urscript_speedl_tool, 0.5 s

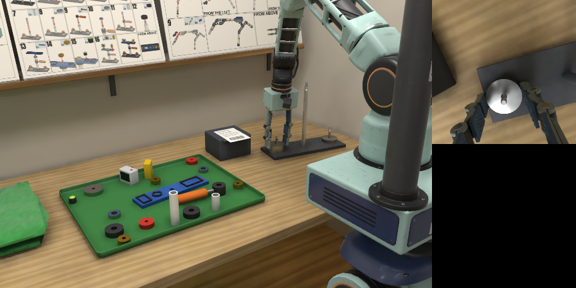R 191 518 1343, -3 99 10, 93 0 36, 53. Base. Camera 568, -1 36 93, 100 2 0

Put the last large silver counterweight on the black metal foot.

speedl(in_tool([-0.001, 0.000, -0.010, 0.00, 0.00, 0.00]), a=5)
rq_move(133)
set_base([0.000, 0.000, 0.000])
